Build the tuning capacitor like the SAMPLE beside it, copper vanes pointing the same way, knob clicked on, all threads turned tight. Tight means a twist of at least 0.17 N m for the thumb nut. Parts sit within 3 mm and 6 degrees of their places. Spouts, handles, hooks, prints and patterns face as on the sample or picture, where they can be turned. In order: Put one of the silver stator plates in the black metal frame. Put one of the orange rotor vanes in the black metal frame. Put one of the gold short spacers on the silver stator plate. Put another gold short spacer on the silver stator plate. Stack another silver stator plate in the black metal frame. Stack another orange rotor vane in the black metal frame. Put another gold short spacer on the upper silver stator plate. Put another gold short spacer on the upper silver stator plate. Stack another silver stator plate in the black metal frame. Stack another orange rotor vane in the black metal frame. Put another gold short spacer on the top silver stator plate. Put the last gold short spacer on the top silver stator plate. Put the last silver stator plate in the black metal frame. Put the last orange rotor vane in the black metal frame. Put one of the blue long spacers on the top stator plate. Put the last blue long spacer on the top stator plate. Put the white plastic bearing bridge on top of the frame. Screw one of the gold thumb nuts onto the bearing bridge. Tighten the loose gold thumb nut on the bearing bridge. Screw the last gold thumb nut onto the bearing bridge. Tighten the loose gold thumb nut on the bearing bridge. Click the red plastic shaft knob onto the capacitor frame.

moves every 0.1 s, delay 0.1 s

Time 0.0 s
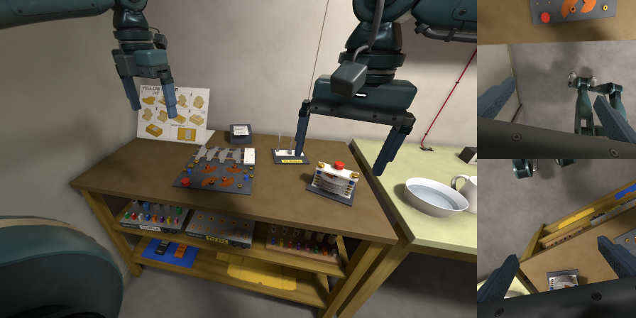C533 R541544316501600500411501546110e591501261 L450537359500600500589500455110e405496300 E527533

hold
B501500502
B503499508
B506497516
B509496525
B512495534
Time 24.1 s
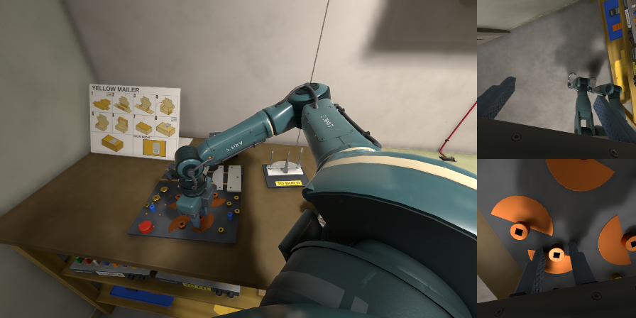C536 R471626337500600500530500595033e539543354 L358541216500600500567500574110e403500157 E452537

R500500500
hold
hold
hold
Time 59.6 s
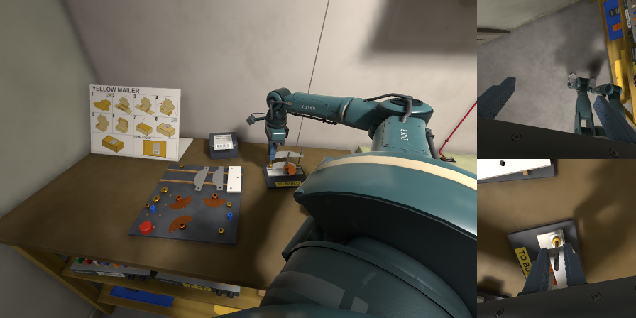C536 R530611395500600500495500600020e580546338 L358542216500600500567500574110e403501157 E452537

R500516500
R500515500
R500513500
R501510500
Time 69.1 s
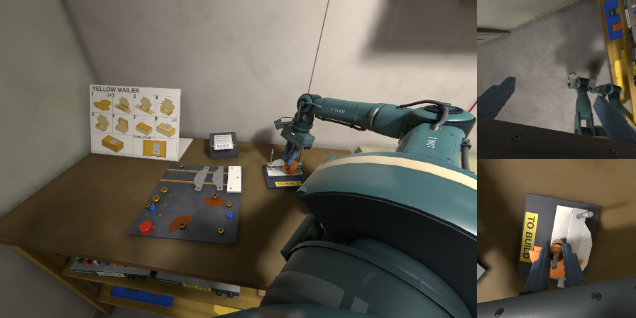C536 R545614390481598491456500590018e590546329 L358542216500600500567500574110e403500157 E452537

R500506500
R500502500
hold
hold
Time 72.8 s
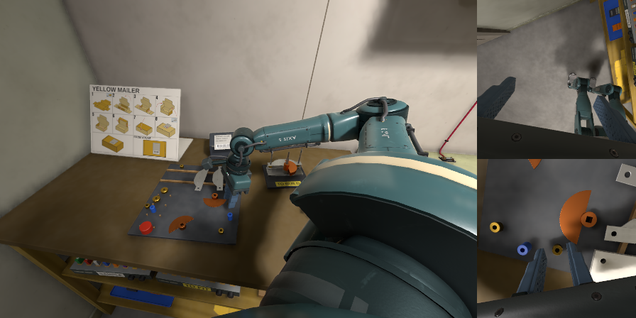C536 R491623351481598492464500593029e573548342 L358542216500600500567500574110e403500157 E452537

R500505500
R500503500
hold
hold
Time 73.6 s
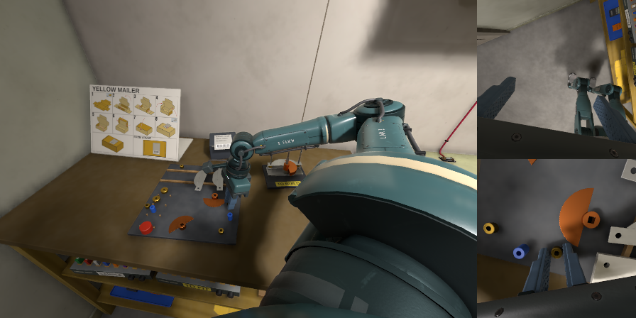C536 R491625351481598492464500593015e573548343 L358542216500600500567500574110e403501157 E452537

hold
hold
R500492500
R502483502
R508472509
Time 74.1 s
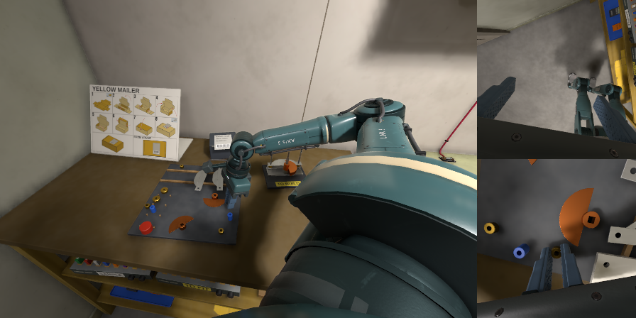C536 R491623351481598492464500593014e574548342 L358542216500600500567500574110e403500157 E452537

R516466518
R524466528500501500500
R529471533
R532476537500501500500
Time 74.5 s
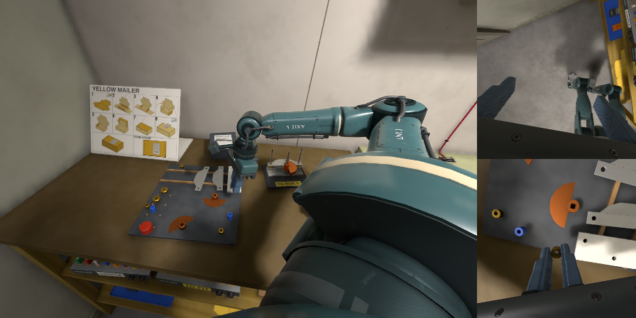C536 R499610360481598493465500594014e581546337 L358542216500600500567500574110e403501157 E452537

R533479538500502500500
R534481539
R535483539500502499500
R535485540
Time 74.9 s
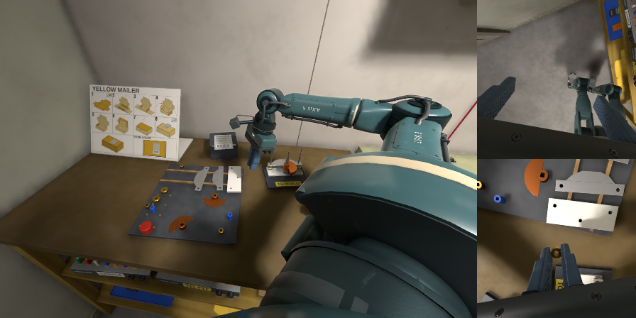C536 R513601376480598493467500594014e585545334 L358542216500600500567500574110e403501157 E452537

R534487539500502500500
R530491535
R526496530
R517502520501500499500
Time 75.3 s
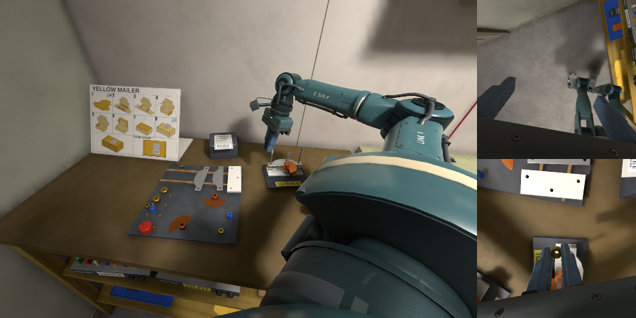C536 R527596391480598493469501595014e584545335 L358542216500600500567500574110e403501157 E452537

R509506511
R503505504
hold
hold
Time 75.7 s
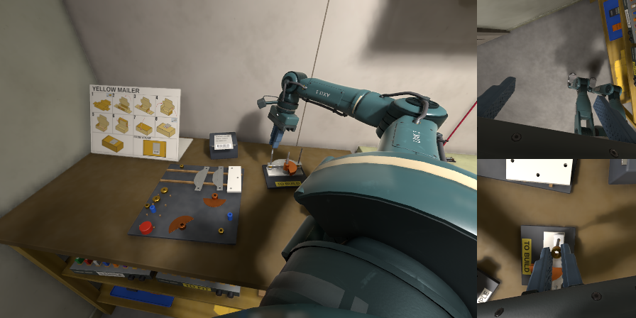C536 R531598395481598494469500595014e583545336 L358542216500600500567500574110e403501157 E452537

hold
R500501500
R500502500
R500504500
R500505499
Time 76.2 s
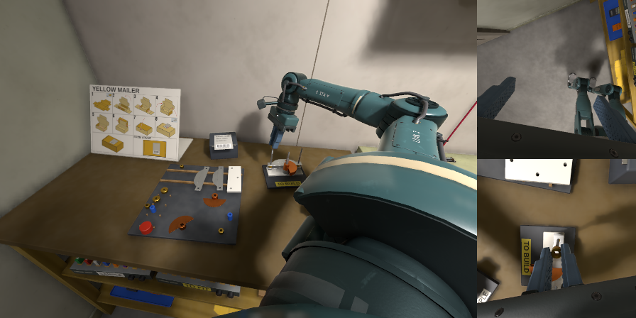C536 R531598395481598494469500595014e583545336 L358542216500600500567500574110e403501157 E452537

R500506499
R500506500
R500506500
R500505500
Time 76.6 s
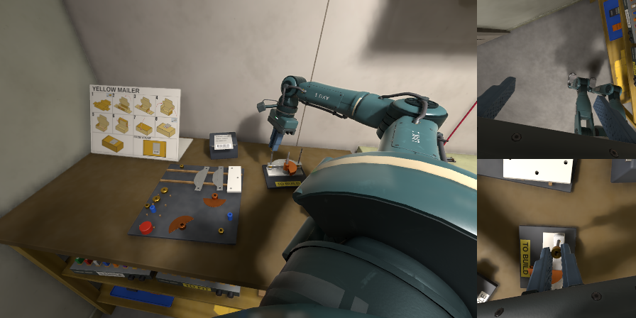C536 R531601395481598493469500595014e583545336 L358542216500600500567500574110e403500157 E452537

R500505500
R500506500
R500506500
R500505500
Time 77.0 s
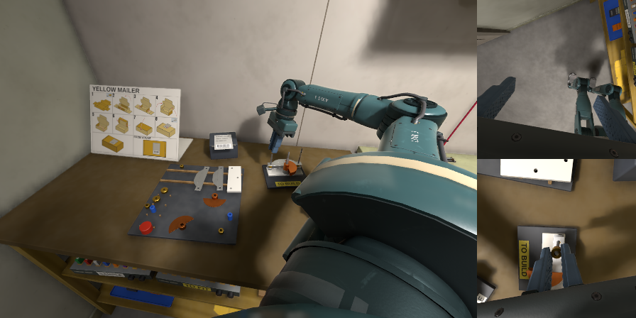C536 R531603395481598493469500595014e583545336 L358542216500600500567500574110e403500157 E452537

R500505500
R500505500
R500504500
hold
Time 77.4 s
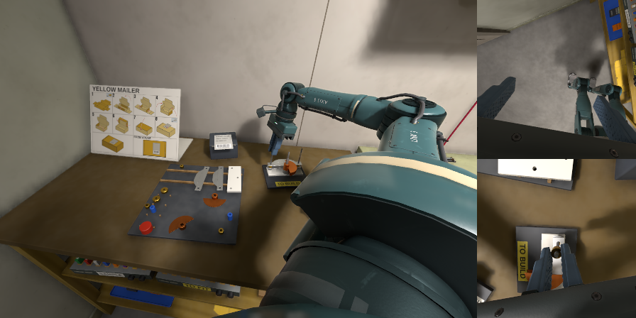C536 R531605395481598494469500595014e583546336 L358542216500600500567500574110e403500157 E452537

hold
hold
R500506500
R500512500
R500516500
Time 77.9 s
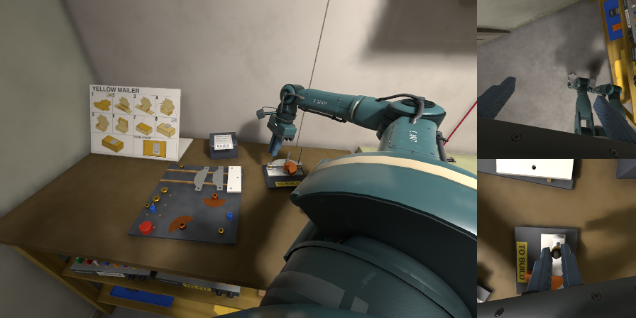C536 R531608395481598493469500595014e583546336 L358542216500600500567500574110e403501157 E452537

R500517500
R500517500
R500515500
R500511500
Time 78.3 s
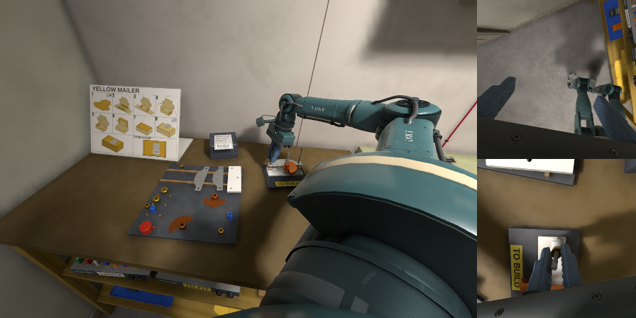C536 R531615395481598493469500595014e582546336 L358542216500600500567500574110e403501157 E452537

R500507500
R500504500
hold
hold
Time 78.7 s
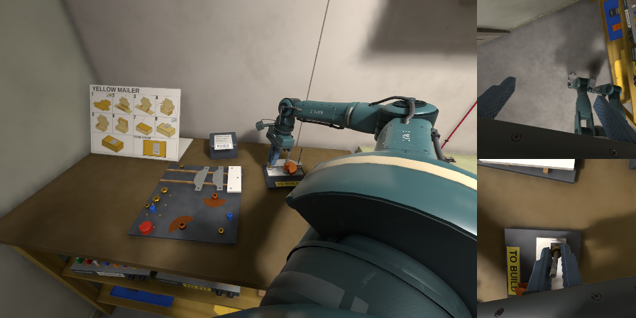C536 R531617395481598493469500595014e582546337 L358542216500600500567500574110e403501157 E452537

R500500500500500500510
R500499500500500500507
R500492500
R500483500
R500469500
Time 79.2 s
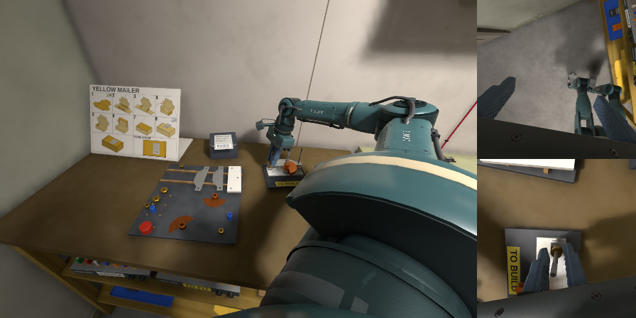C536 R531615395481598493469500595021e582546336 L358542216500600500567500574110e403501157 E452537

R499458498
R493458489
R485468477500499500507
R477484466500497500500
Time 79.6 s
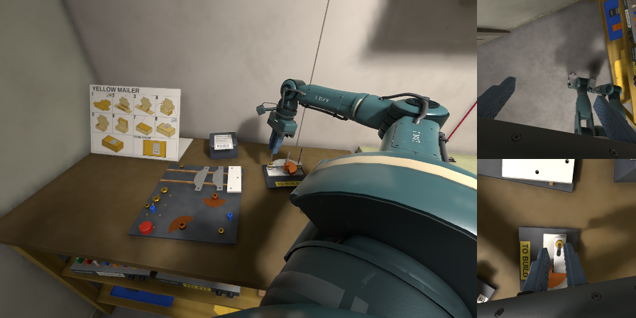C536 R529599392481598494469500595021e585545334 L358542216500600500567500574110e403500157 E452537

R473498458499496500500
R471506455499494500500
R471509455500493500500
R471510455500493500500
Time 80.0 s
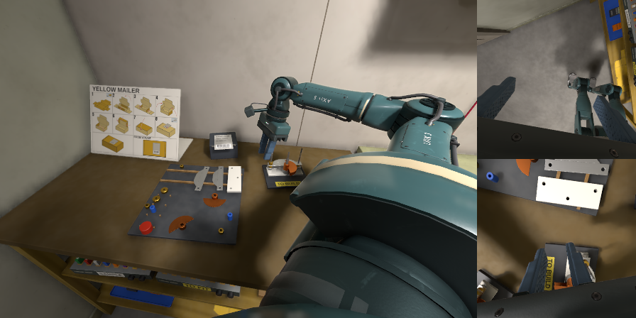C536 R517598375481598492462500593028e587544332 L358542216500600500567500574110e403500157 E452537

R471512455499493500500
R471512456499492501500
R471513456499492501500
R471513456500492500500
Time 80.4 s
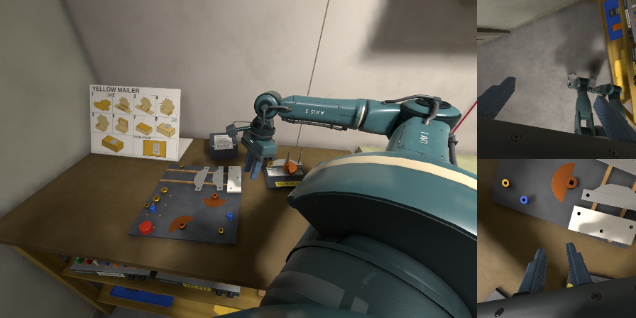C536 R505603356482598490452500588028e585545334 L358542216500600500567500574110e403500157 E452537

R472514457500492500500
R472516458500493500500
R474518459500494500500e476505517
R477520465e476505516
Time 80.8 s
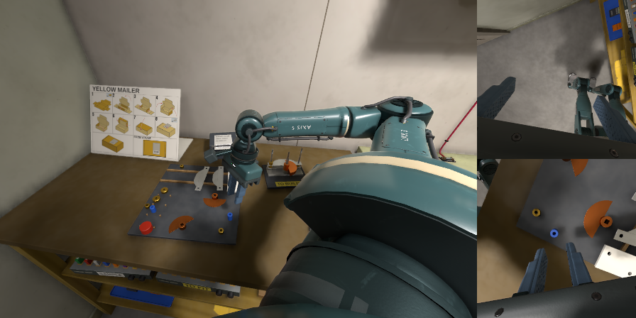C536 R493609338483598488443500582028e576548341 L358542216500600500567500574110e403500157 E452537

R483520473499498501500e479505512
R489517483
R495512492
R499507497500500500500
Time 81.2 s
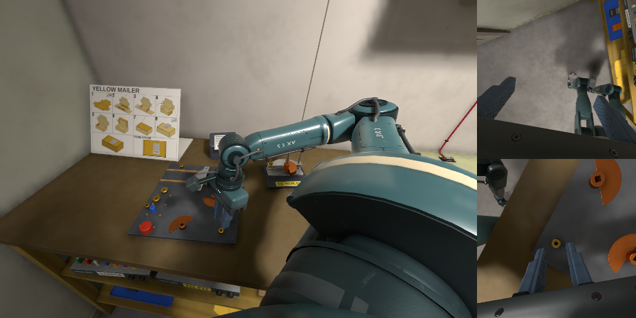C536 R486617328483598487441500581028e569549345 L358542216500600500567500574110e403501157 E452537

hold
hold
hold
R500503501
R500508501
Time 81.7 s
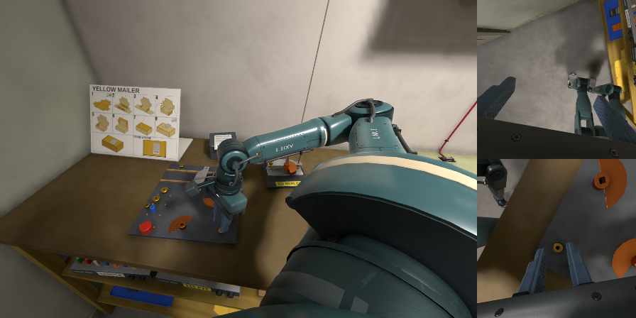C536 R486618327483598487441500581028e569550345 L358542216500600500567500574110e403500157 E452537

R500511500
R500512500
R500512500
R500511500
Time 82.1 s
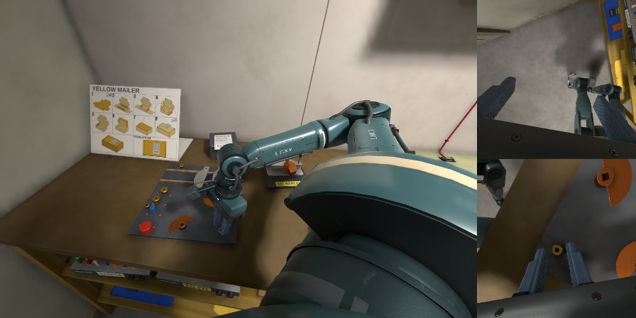C536 R486622327483598487441500581028e568551345 L358542216500600500567500574110e403500157 E452537

R500508500
R500505500
hold
R500501500
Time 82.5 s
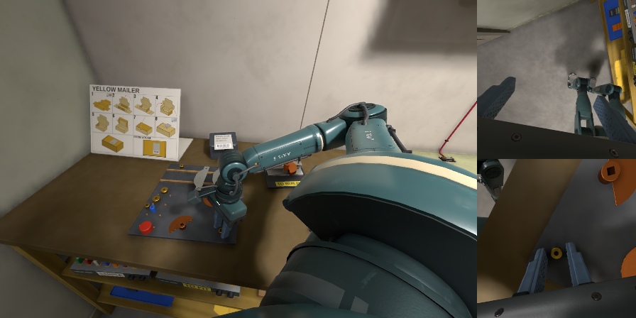C536 R486626327483598487441500581028e568552345 L358542216500600500567500574110e403500157 E452537

R500500500500500500479
hold
hold
R499500500
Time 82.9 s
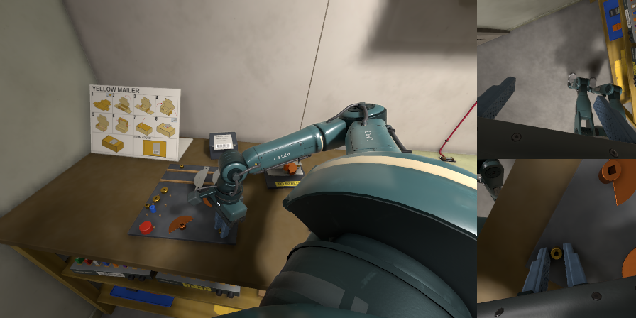C536 R486626327483598487441500581015e568552345 L358542216500600500567500574110e403500157 E452537

hold
hold
hold
hold
R500492500
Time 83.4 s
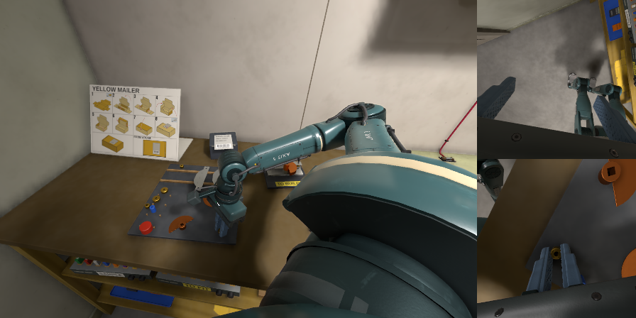C536 R486626327483598487441500581014e567552346 L358542216500600500567500574110e403500157 E452537

R502482502
R511473511
R522468521500502500500
R531470530500505500500
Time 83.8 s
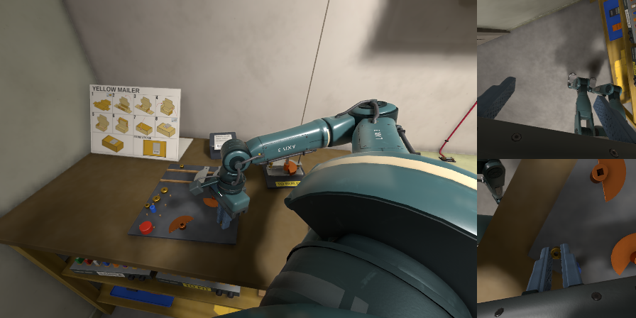C536 R491615332483598488442500581014e575548342 L358542216500600500567500574110e403500157 E452537

R535477534500507500500
R538482537500509500500
R539485538500511499500
R540487539500512499500
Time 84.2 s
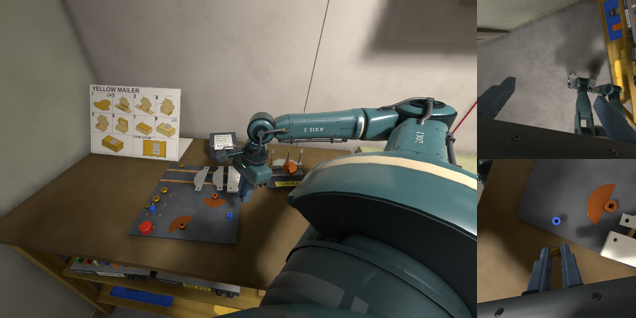C536 R506607347481598490453500588014e588545331 L358542216500600500567500574110e403500157 E452537

R539488538500512500500e519498480
R540489539500512500500e517501481
R540490538500512500500
R540490538500512499500
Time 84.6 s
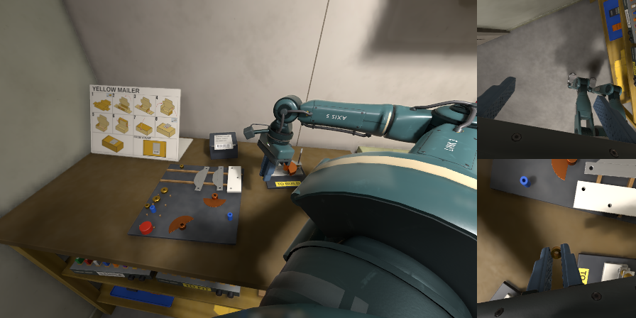C536 R523602363480598493469500595014e595544322 L358542216500600500567500574110e403501157 E452537

R539489539501511499500
R539489539501511500500
R540490539500512500500
R540492539500511499500e498503504
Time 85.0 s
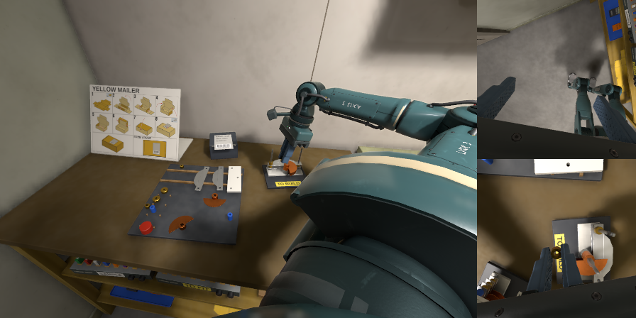C536 R540598380479598497485500599014e597543320 L358542216500600500567500574110e403501157 E452537

R539494538501509499500e495504507
R535497535501506500500
R530500529
R519504520
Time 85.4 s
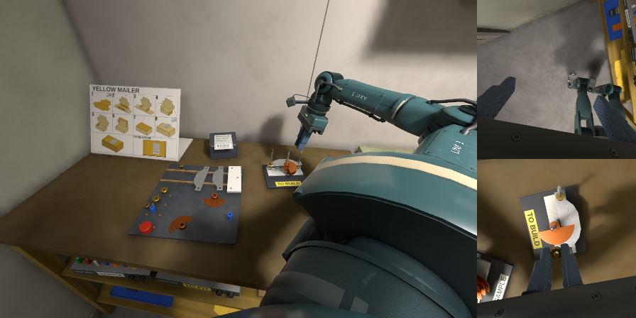C536 R556596394479598499495500600014e594544324 L358542216500600500567500574110e403500157 E452537

R510507511500500499500
R504506504
hold
hold
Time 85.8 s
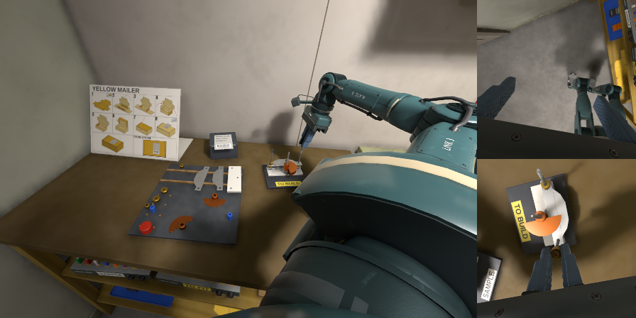C536 R558598397480598499495500600014e593544325 L358542216500600500567500574110e403500157 E452537

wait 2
R499501500
R499503500
R500505500
R500505500
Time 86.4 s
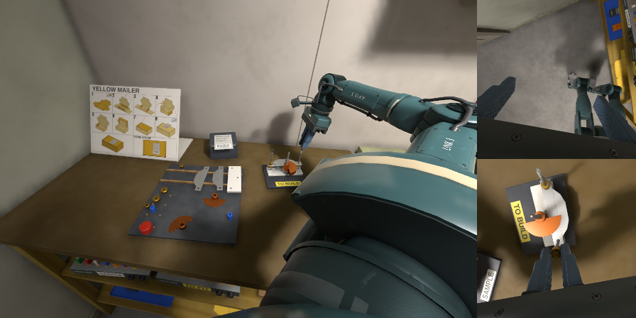C536 R558599397480598499495500600014e593544325 L358542216500600500567500574110e403500157 E452537

R500505500
R500506500
R500506500
R500506500
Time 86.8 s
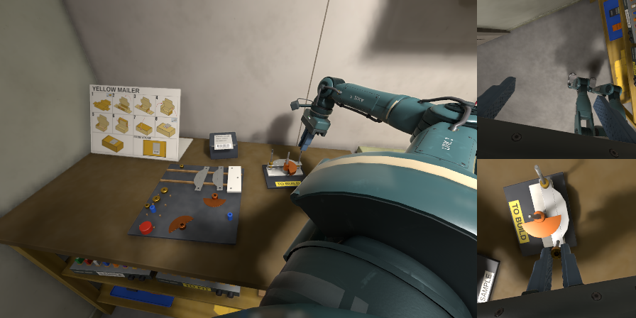C536 R558602397480598499495500600014e593544326 L358542216500600500567500574110e403500157 E452537

R500505500
R500505500
R500506500
R500506500
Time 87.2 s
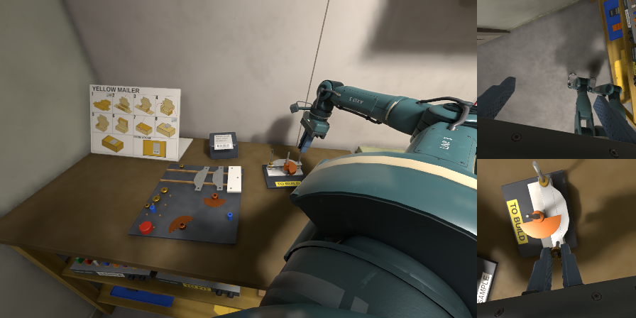C536 R558604397480598499495500600014e593544326 L358542216500600500567500574110e403500157 E452537

R500506500
R500504500
hold
hold
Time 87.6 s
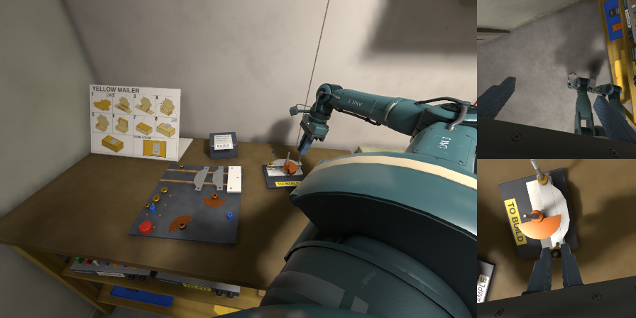C536 R558606397480598499495500600014e593544326 L358542216500600500567500574110e403500157 E452537

R500504500
R500509500
R500513500
R500515500
R500515500
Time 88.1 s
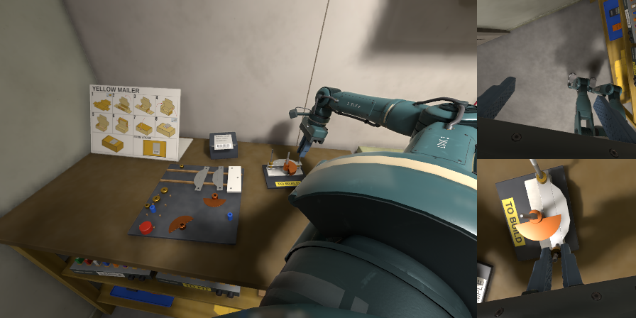C536 R558610397480598499495500600014e592544326 L358542216500600500567500574110e403500157 E452537

R500515500
R500513500
R501511500
R501507500
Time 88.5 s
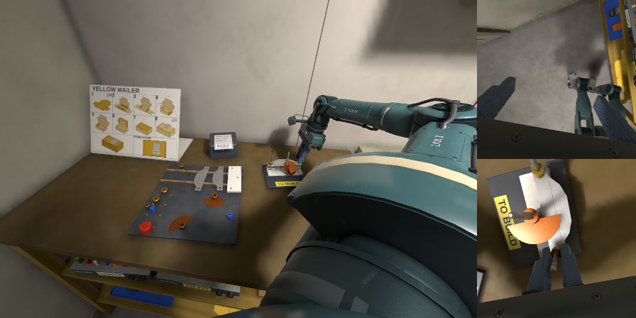C536 R558616396480598499495500600014e592544327 L358542216500600500567500574110e403500157 E452537

R500504500
R500502500
hold
hold
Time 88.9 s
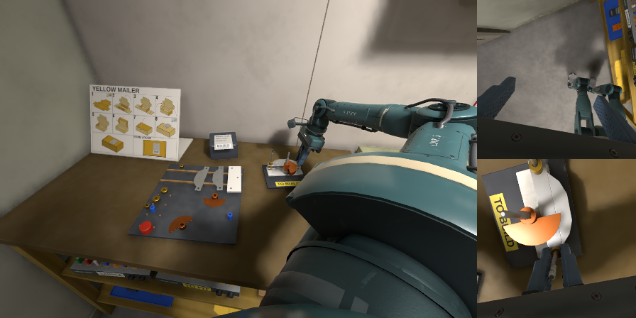C536 R559617396480598499495500600014e592544327 L358542216500600500567500574110e403500157 E452537

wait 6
R500500500500500500510
R500499500500500500507
R500492500
R500481500
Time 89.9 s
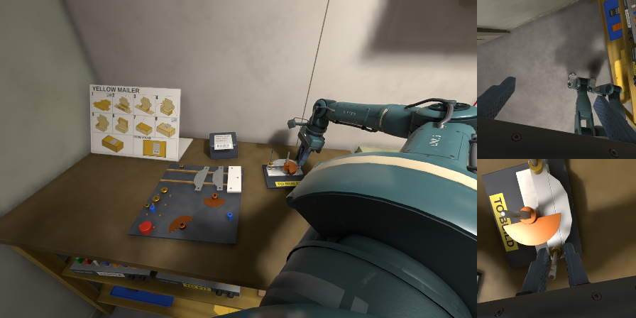C536 R559617396480598499495500600021e592544327 L358542216500600500567500574110e403500157 E452537

R499466500
R497455500e505501495
R485457496500499500500e502503498
R470468491500497500513
